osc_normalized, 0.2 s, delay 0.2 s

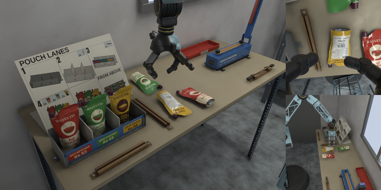R 684 -104 154, 0 1 -100, -38 -92 -1, 47, tips 0 -41 166, 30 124 157, 0 30 160, -30 125 157. Base. Camera 197 632 642, 52 -64 -56, -78 -63 0

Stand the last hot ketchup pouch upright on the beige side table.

[-0.034, -0.141, -0.038, -0.013, 0.053, -0.383, 0.48, 0.000, -0.046, 0.026, 0.000, 0.000, 0.000, 0.000, -0.011, -0.006, 0.000, 0.000, 0.000, 0.000, 0.000, 0.000]
